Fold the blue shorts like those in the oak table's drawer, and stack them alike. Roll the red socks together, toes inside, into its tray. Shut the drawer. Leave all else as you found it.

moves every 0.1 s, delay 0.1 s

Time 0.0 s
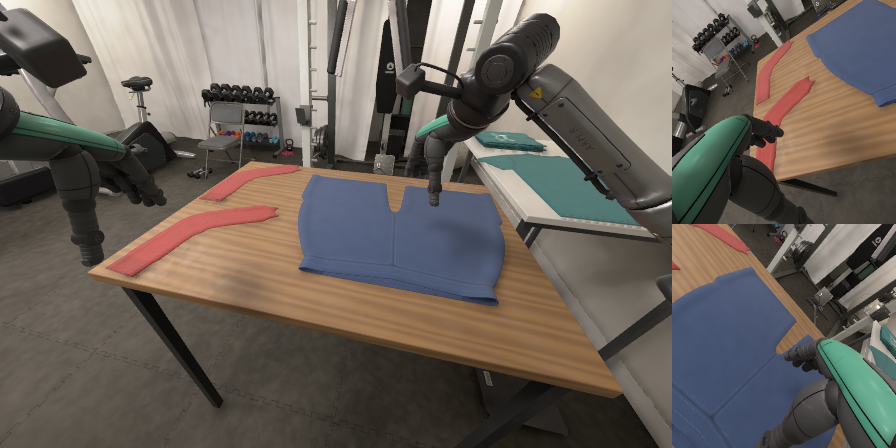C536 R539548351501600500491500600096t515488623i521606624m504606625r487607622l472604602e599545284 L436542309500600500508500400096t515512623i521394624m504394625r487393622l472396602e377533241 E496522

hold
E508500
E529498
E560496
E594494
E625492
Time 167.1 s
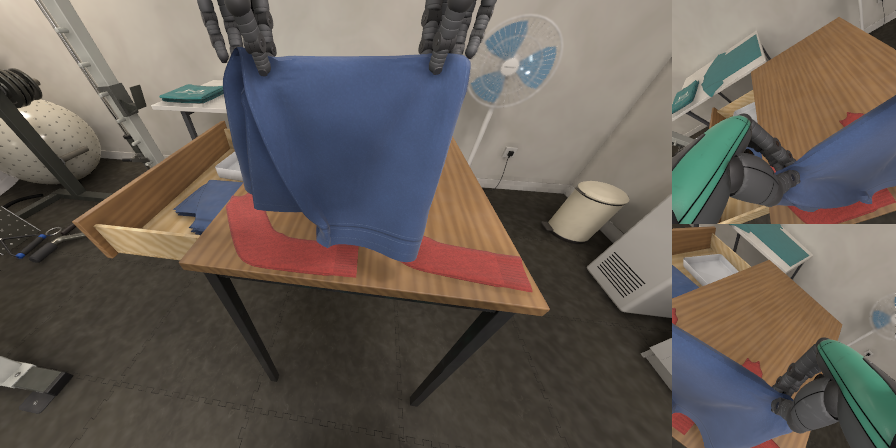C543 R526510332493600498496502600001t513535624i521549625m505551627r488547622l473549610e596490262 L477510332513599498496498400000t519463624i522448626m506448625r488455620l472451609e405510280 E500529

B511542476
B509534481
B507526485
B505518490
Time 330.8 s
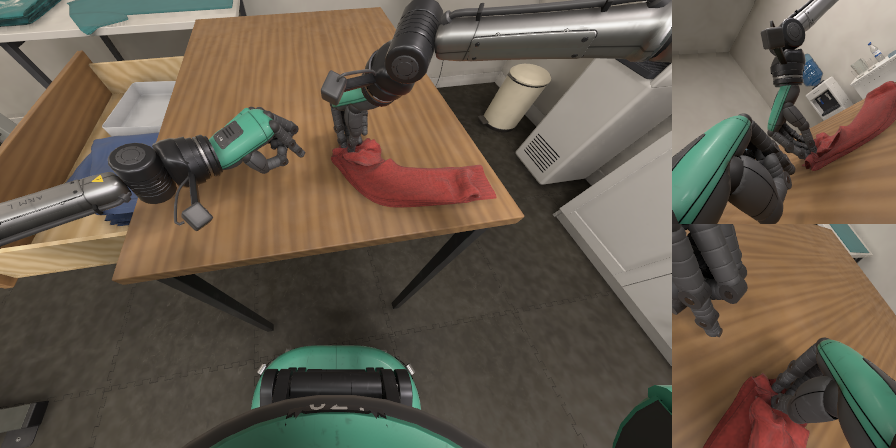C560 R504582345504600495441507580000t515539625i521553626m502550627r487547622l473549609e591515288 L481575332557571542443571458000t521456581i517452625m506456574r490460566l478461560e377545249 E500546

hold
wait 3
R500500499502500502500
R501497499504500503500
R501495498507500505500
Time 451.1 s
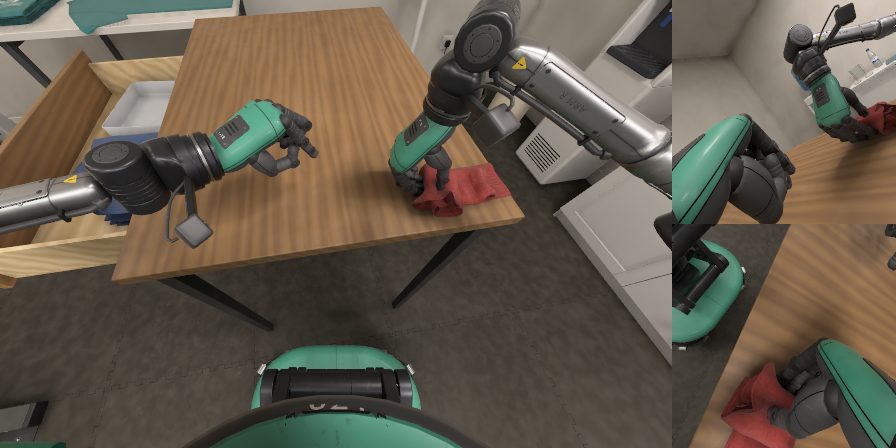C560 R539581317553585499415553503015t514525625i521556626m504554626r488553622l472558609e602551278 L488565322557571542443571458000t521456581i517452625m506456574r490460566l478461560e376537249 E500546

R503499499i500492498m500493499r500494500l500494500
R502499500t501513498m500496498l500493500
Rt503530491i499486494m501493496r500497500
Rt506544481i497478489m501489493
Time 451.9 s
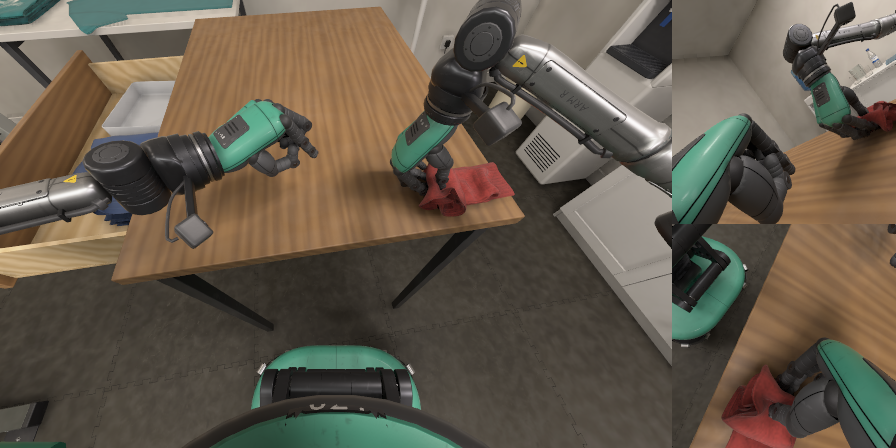C560 R540581317553585498415553503007t514529624i522551626m506551626r487549623l472549609e602551278 L488565322557571542443571458000t521456581i517452625m506456574r490460566l478461560e376537249 E500546

Ri496474486
Rt507547477i496473486m500484492
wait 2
Rt507547476m500483491
Rt507548476
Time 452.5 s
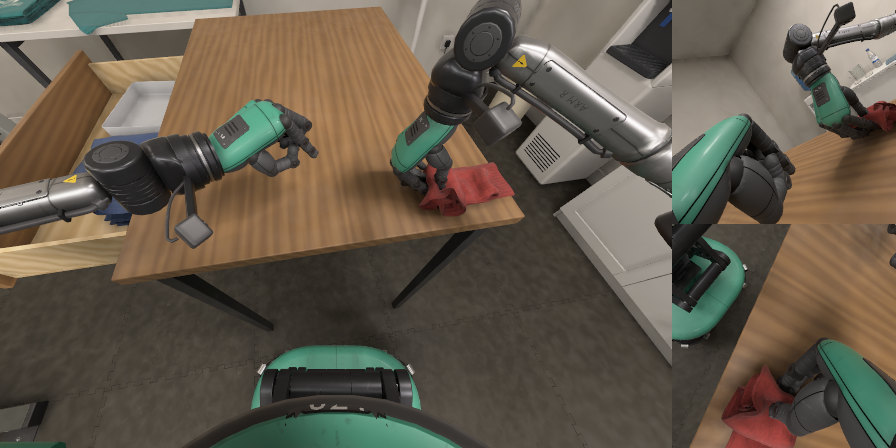C560 R540581317553585498415553503006t514529625i522550626m505551627r487549623l472549609e602551278 L488565322557571542443571458000t521456581i517452625m506456574r490460566l478461560e376537249 E500546

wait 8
R497498500500499502500
R494496500500499505500
R489495500500498508500
R486493499500497511500
R483492499500497513500
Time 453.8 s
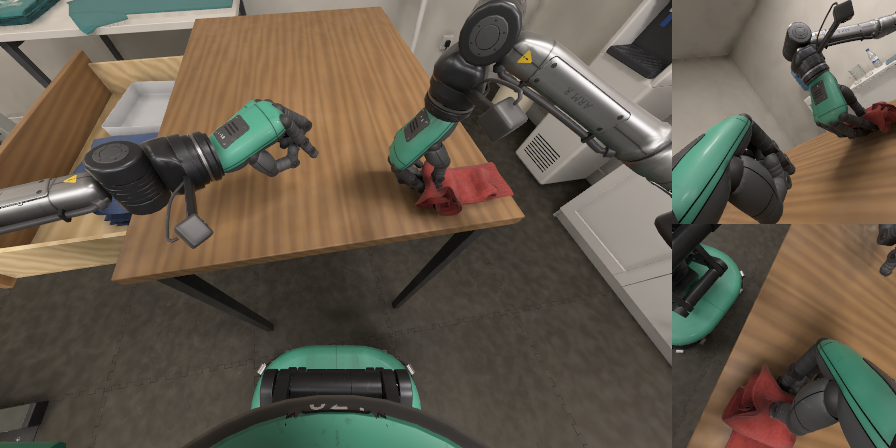C560 R536580317546589499411546501006t514529625i522550626m505551627r487549623l472549609e602551278 L488565322557571542443571458000t521456581i517452625m506456574r490460566l478461560e376537249 E500546

R481491499500498515500
R480491499500498516500
R482491499500498516500
R489491499500498516500
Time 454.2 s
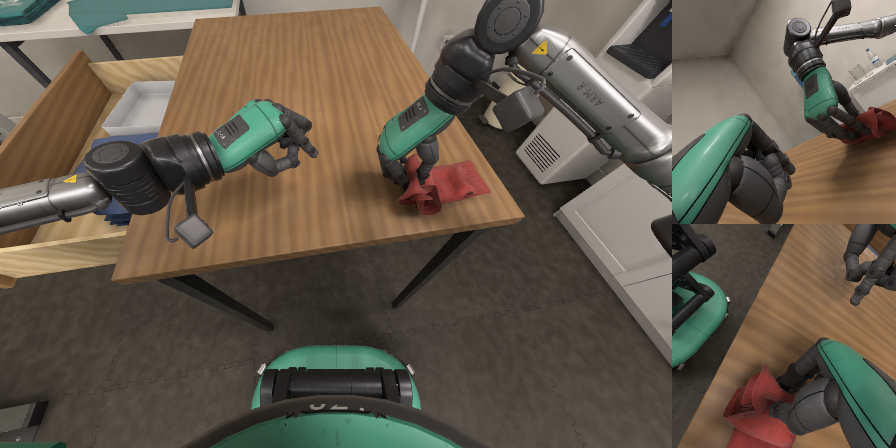C560 R527576317524597500403524497006t514530625i522550626m505552627r487549623l472549609e603554276 L488565322557571542443571458000t521456581i517452625m506456574r490460566l478461560e376537249 E500546

R496490500500498517500
R501490500500499517500
R502490500500499517500
R502491500499499517500
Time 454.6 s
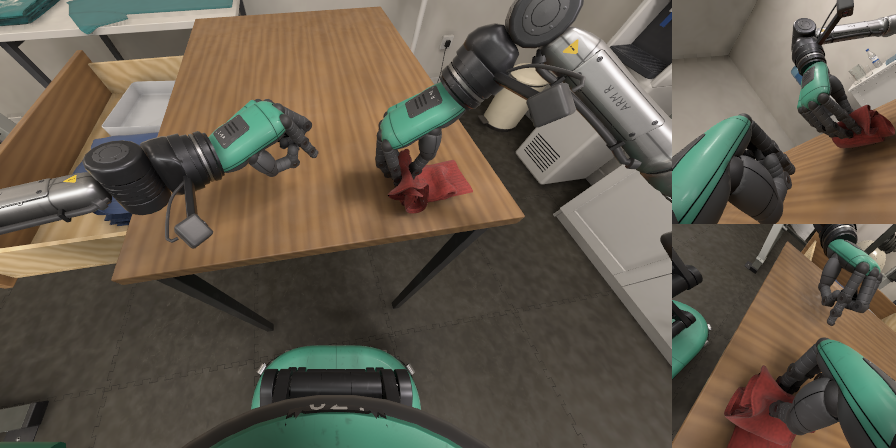C560 R525572317501600501400501495006t513530625i522550626m505552628r487549623l472549609e607556270 L488565322557571542443571458000t521456581i517452625m506456574r490460566l478461560e376537249 E500546

R502491500499498517500
R503492501499499517500
R503493501499499516500
R504495500499499516500
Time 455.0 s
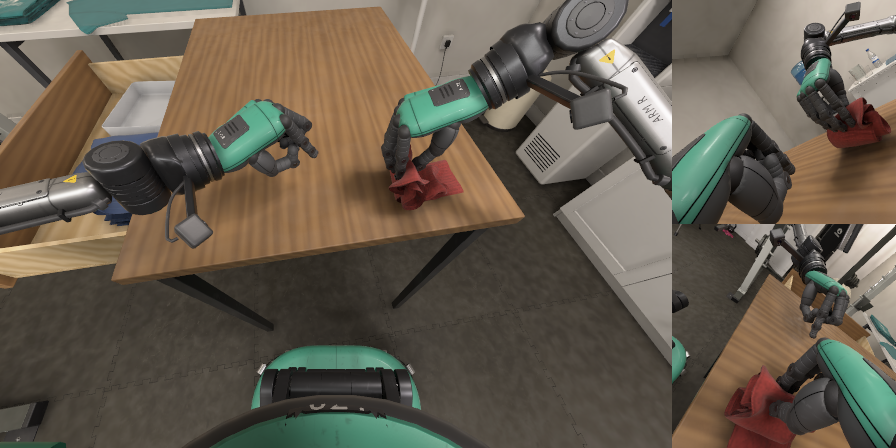C560 R525569317477597499403477494005t513531625i522550626m505552628r487549623l472549609e610559264 L488565322557571542443571458000t521456581i517452625m506456574r490460566l478461560e376537249 E500546

R504496500499499517500
R507497501499499517500
R509497501499499517500
R510497501499499516500
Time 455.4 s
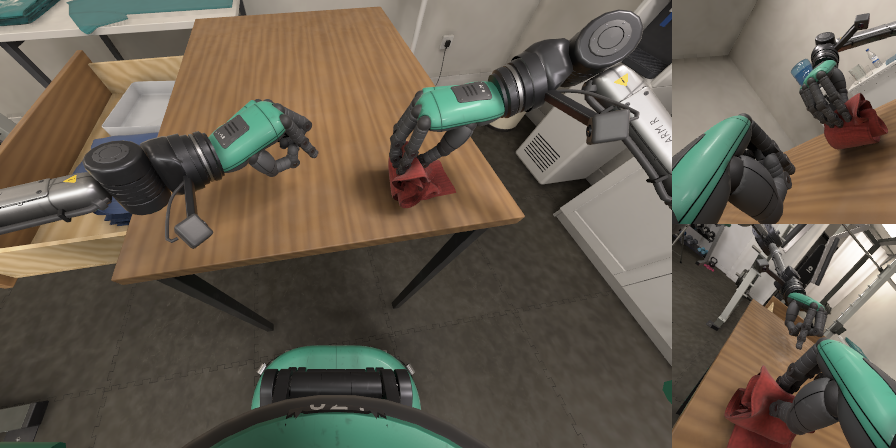C560 R527567317458591497410458493005t513531625i522550626m505552628r487550623l472549609e613562258 L488565322557571542443571458000t521456581i517452625m506456574r490460566l478461560e376537249 E500546

R510498502499500516500
R510499502499499514500e497514489
R510500501499499512500
R508500501499499510500
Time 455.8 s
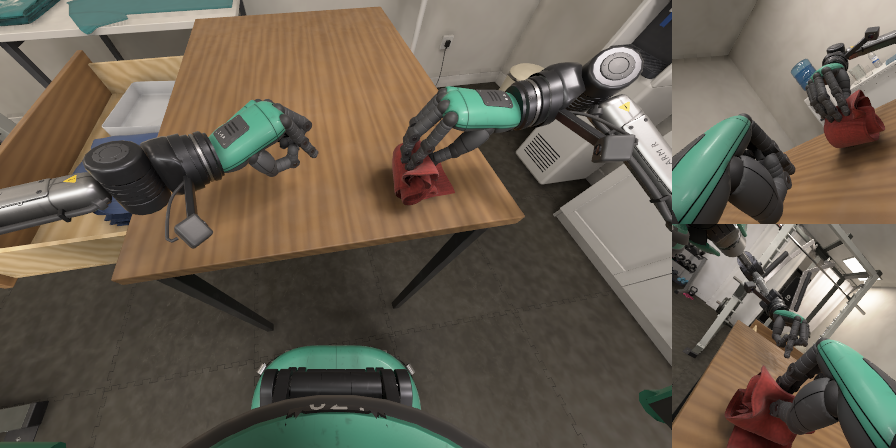C560 R530566318440580495421440493005t513531625i522550626m505553628r487550623l472549609e612567253 L488565322557571542443571458000t521456581i517452625m506456574r490460566l478461560e376537249 E500546

R506500501499500507500
hold
R501500500500500501500
hold
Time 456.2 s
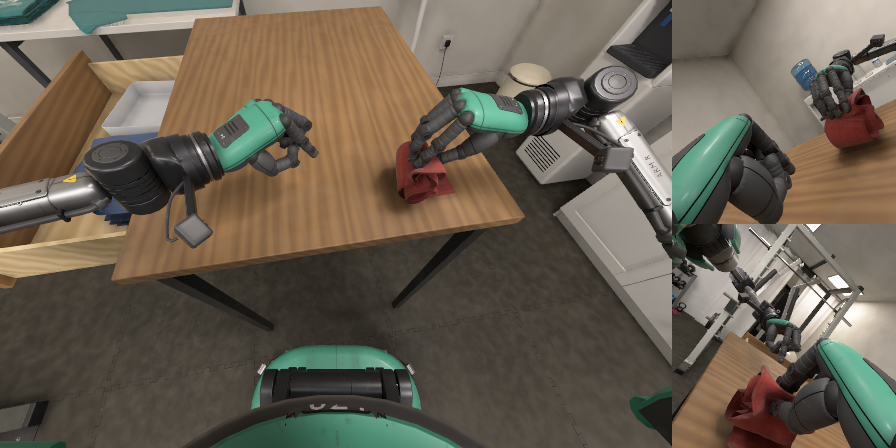C560 R532566318433574495426433493005t513531625i522550626m505553628r487550623l472549609e612568252 L488565322557571542443571458000t521456581i517452625m506456574r490460566l478461560e376537249 E500546

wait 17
R502500501500500502500
R504500502500499503500
R508501503499499504500
R510502504499499505500
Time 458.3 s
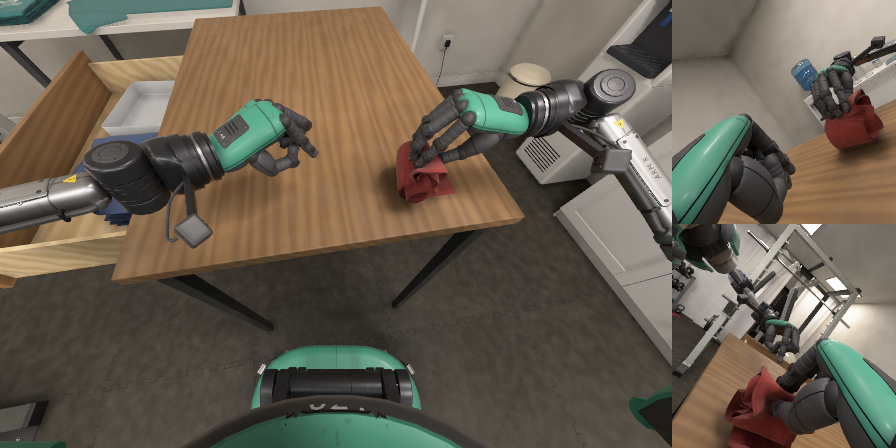C560 R533566318432573494428431493005t513531625i522550626m505553628r487550623l472549609e611569252 L488565322557571542443571458000t521456581i517452625m506456574r490460566l478461560e376537249 E500546

R512503505500500506500
R513503505500499506500
R513504506500499505500
R513505506499499504500
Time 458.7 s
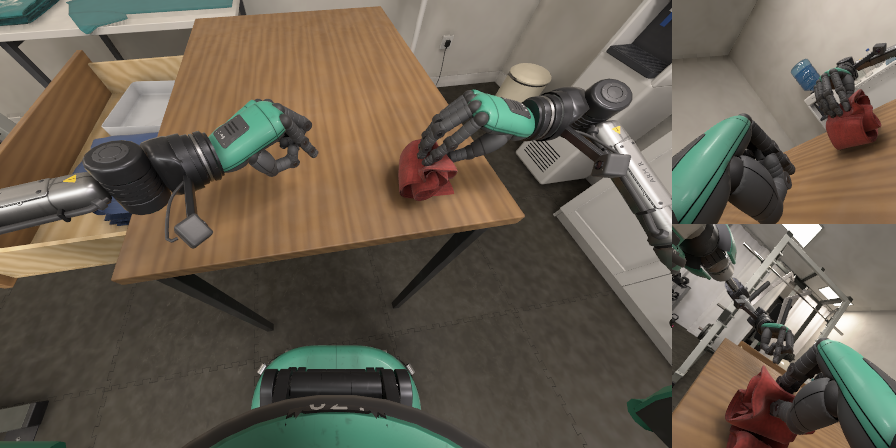C560 R538567320426567493433426493005t513531625i522550626m505553628r487550623l472549609e610571252 L488565322557571542443571458000t521456581i517452625m506456574r490460566l478461560e376537249 E500546

R513505506
R514506506500499501500
R513507506
R512508505500499501500
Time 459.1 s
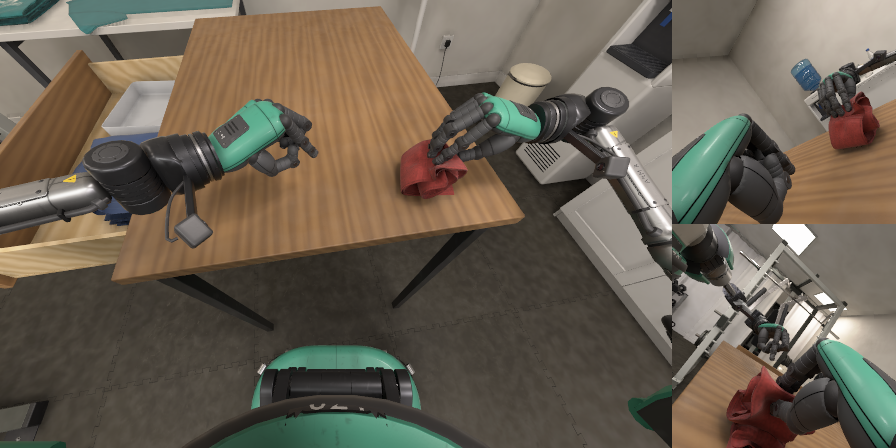C560 R543570323424565491436424492005t513531625i522550626m505553628r487550623l472549609e609571253 L488565322557571542443571458000t521456581i517452625m506456574r490460566l478461560e376537249 E500546

R510510504
R508511503
R505510502
R503507501
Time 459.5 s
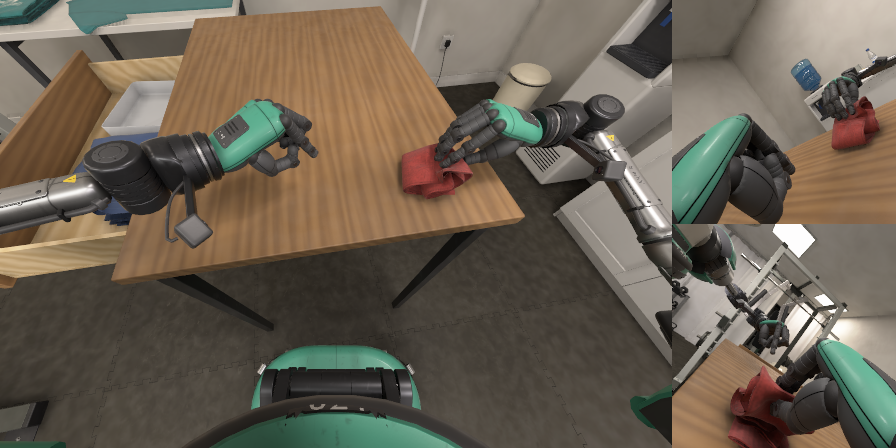C560 R547574325424564491436423492005t513531625i522550626m505553628r487550623l472549609e608572253 L488565322557571542443571458000t521456581i517452625m506456574r490460566l478461560e376537249 E500546

R501504501
hold
hold
hold
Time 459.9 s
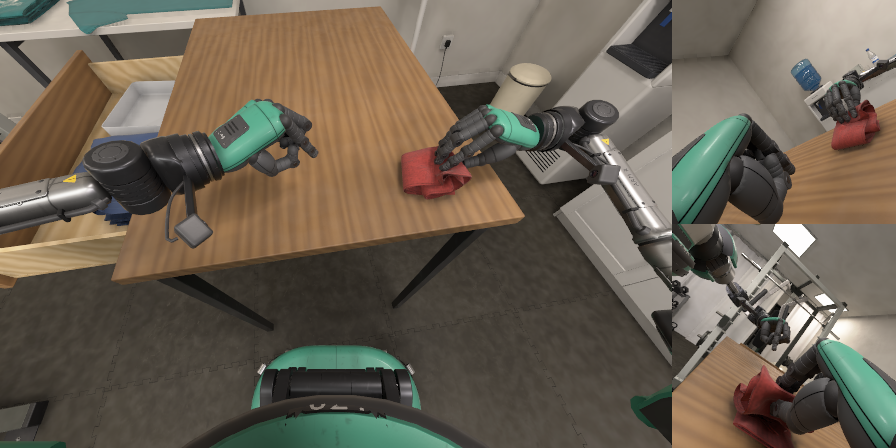C560 R547575325424564491436423492005t514531625i522551626m505553628r487550623l472549609e608572254 L488565322557571542443571458000t521456581i517452625m506456574r490460566l478461560e376537249 E500546

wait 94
R500499499t507544479i496476488m500484491r500499499l499502500
R499498499t503521494i499498499m499504498r498516503l495513503
R499497500t501480503i500534503m498536501r498539503l496541500
R498497500t502459499i501552498m498546498r500546500l499546495
Rt502452497i498549495m500540497r501538496l503534492
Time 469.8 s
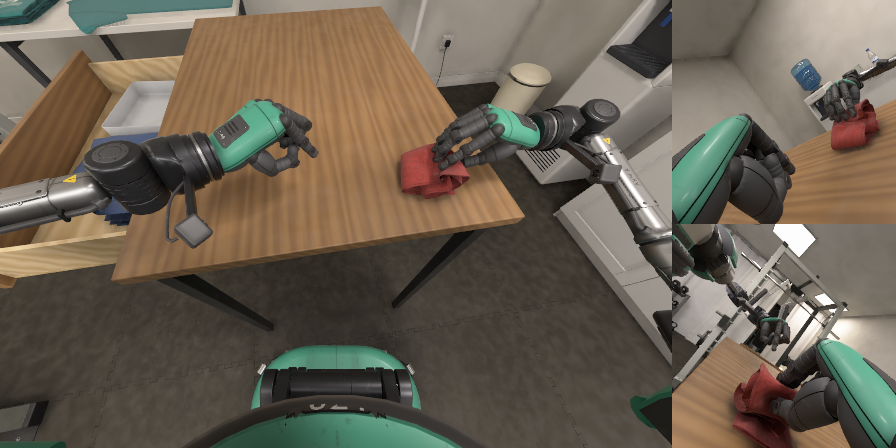C560 R547575325424564491436423492031t514526627i522570629m504574630r485577627l467577612e608572254 L488565322557571542443571458000t521456581i517452625m506456574r490460566l478461560e376537249 E500546

R498497499t501470495i498527495m500520497r503520495l503514494
Ri499507498m500510498r502510497l503508496
R499499500t500488496l502507496 L500500500
R499499500t500489497m500502499l501507496
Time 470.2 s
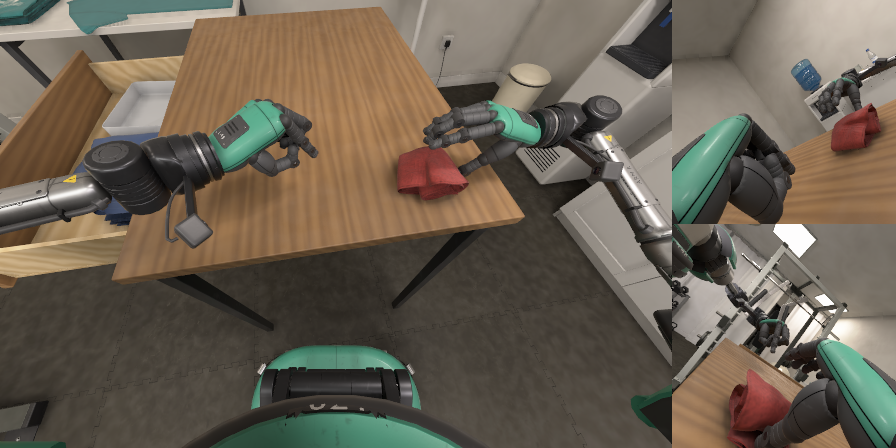C560 R546573325424564491436423492096t515493624i521607624m504606626r488606622l472600605e609571254 L488565322557571542443571458000t521456581i517452625m506456574r490460566l478461560e376537249 E500546

R499499500t500489496
R499499500t500490496
R500498500
R506494501
